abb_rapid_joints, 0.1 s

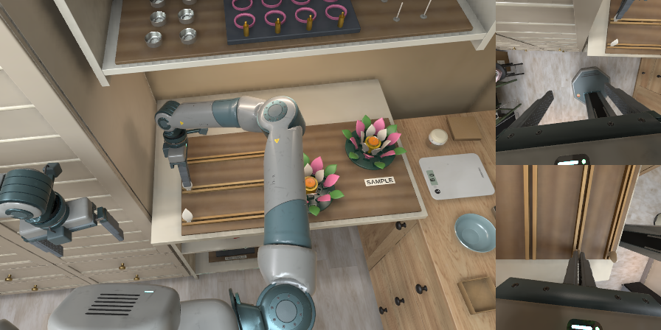R joints 96 21 -111 85 -64 79 157, 584 -83 62, -31 5 -95, -93 16 32, 4. L joints 117 37 -78 137 -54 93 -77, 344 141 322, 0 0 -100, 0 -100 0, 128. Torso joints 720. Base. Camera -17 -174 1120, 50 -10 -86, -26 -97 -4
T_ROB_R: MoveAbsJ [96.5,20.9,-111.1,85.1,-64.3,78.6,156.9], vmax, fine, tool0;
T_ROB_R: g_MoveTo 3.9;
T_ROB_L: MoveAbsJ [117.5,37.2,-77.9,136.8,-54.2,92.7,-77.1], vmax, fine, tool0;
T_ROB_L: g_MoveTo 128.0;
Set_torso [719.9];
Set_base [0.0,0.0,0.0];

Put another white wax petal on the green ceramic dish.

T_ROB_R: MoveAbsJ [98.2,21.1,-110.5,85.9,-63.6,79.6,157.6], vmax, fine, tool0;
T_ROB_R: g_MoveTo 6.0;
Set_base [0.0,-0.1,0.0];
